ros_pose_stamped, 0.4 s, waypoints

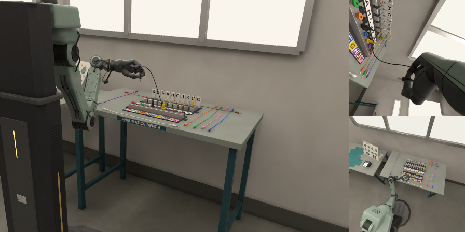R 529 -149 1121, -25 -93 -26, 92 -32 24, 0, tips 21 43 128, 25 67 130, 8 54 75, -13 51 67. Base. Camera -867 -839 1400, 90 31 -31, 35 -94 7
pose: {position: {x: 0.5288, y: -0.1494, z: 1.1212}, orientation: {x: 0.687, y: 0.400, z: -0.433, w: 0.425}}
gripper: {position: 0.0000}
thumb: {thumb_x: 0.0211, thumb_y: 0.0426, thumb_z: 0.1279}
index: {index_x: 0.0254, index_y: 0.0668, index_z: 0.1299}
middle: {middle_x: 0.0080, middle_y: 0.0539, middle_z: 0.0754}
ring: {ring_x: -0.0135, ring_y: 0.0513, ring_z: 0.0673}
base: {forward: 0.0000, left: 0.0000, turn_left: 0.000}

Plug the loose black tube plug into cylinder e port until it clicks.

pose: {position: {x: 0.6368, y: -0.1757, z: 1.2211}, orientation: {x: 0.683, y: 0.404, z: -0.414, w: 0.447}}
thumb: {thumb_x: 0.0247, thumb_y: 0.0593, thumb_z: 0.1191}
index: {index_x: 0.0285, index_y: 0.0510, index_z: 0.1204}
middle: {middle_x: 0.0080, middle_y: 0.0531, middle_z: 0.0760}
ring: {ring_x: -0.0134, ring_y: 0.0509, ring_z: 0.0675}
